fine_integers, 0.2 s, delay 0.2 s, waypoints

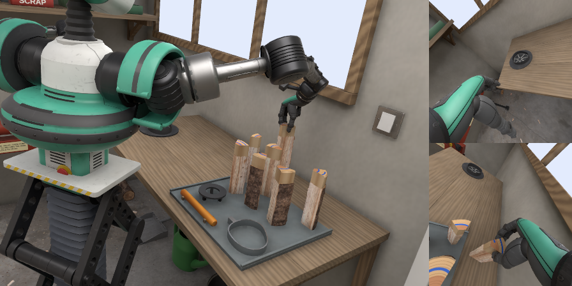R 560 -439 243, -1 -1 -100, 80 60 -2, 26, tips 16 26 124, 24 66 126, 6 67 126, -10 42 56, -22 42 51. L 411 324 294, 0 0 -100, -99 -11 0, 96, tips 15 12 123, 21 -106 124, 4 -106 125, -13 -107 122, -28 -104 102. Base. Camera -664 -595 643, 87 30 -38, 37 -92 11
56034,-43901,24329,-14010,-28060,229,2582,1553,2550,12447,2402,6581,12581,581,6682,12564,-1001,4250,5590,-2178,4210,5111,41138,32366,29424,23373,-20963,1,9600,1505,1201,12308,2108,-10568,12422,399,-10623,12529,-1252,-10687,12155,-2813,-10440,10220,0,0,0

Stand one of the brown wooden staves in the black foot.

60303,-35797,24414,-21696,-22866,167,1101,1720,4466,11933,2228,5647,12337,586,5663,12235,-954,4130,5665,-2114,4134,5191,41235,32462,29431,23398,-20931,-18,9600,1505,1198,12309,2108,-10568,12422,399,-10623,12529,-1253,-10687,12155,-2813,-10441,10220,10,2,0
